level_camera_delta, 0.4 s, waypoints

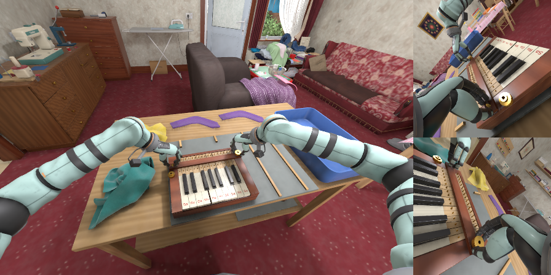R 146 458 399, 2 100 0, -71 1 70, 16, tips 11 25 104, 20 54 105, 5 55 105. L -115 459 337, -1 100 0, -94 -1 -35, 15, tips 13 -25 105, 20 -53 106, 5 -53 105. Base. Head -12 33. Camera 547, 2 69 73, 100 -4 0

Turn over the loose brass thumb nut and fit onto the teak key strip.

R498500500501608501485t505511497i498492498m500496499 L502498502499600499501t500502500i500500500m500500500 B500501500 E501500
